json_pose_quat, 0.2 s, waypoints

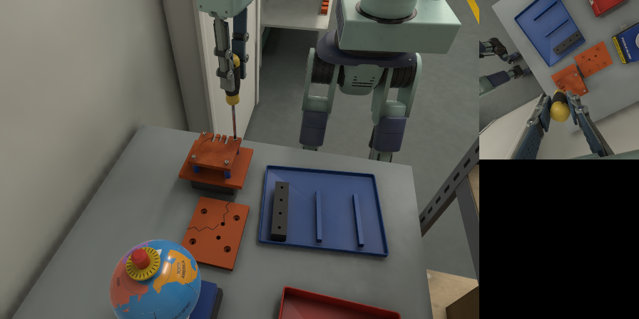R 416 -334 266, 0 -1 -100, 94 -34 1, 32. Base. Camera 902 -241 589, -65 -12 -75, -14 99 -3
{"arm": {"position": [0.416, -0.334, 0.266], "rotation": [0.004, 0.818, 0.575, -0.001], "gripper": 0.032}, "base": [0.000, 0.000, 0.000]}

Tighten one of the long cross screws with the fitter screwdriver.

{"arm": {"position": [0.418, -0.335, 0.265], "rotation": [0.005, 0.927, 0.375, 0.001], "gripper": 0.023}}
